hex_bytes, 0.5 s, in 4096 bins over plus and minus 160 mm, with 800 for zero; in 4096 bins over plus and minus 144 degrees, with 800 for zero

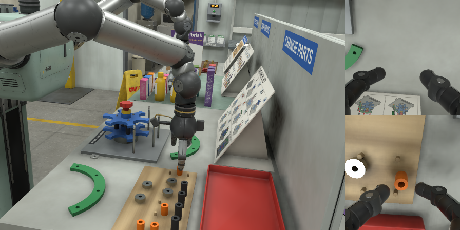R 51 443 839, -1 100 0, 1 0 100, 29, tips 0 -24 145, 23 101 131, 0 23 146, -23 101 131. L 47 321 1297, 0 100 -1, 16 1 99, 41, tips 0 30 145, 23 -102 129, 0 -28 146, -23 -100 131. Base. Camera 495, 2 34 94, 100 -6 0

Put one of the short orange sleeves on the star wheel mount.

8027EE8E4800800800E368008547FF80080080080079F7FF800800800800800800800800800AC2800800800800800800800800800800800800800800800
